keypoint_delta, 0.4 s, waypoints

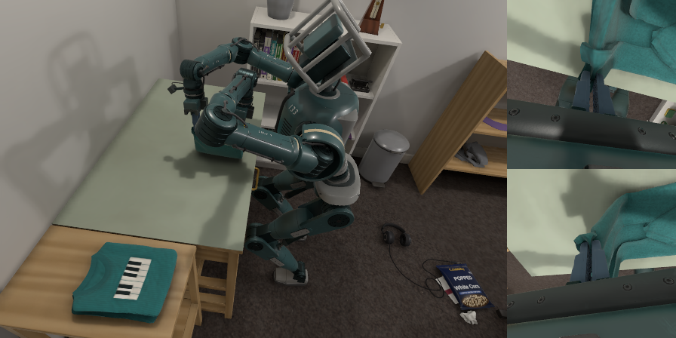R -150 643 845, 5 99 -15, 11 14 98, 4. L -2 646 827, -9 99 -13, 11 14 98, 7. Base. Camera 826, 7 71 71, 100 -9 0

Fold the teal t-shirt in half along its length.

R500500501500501504499500495 L499500502501500493502501502 B501461500
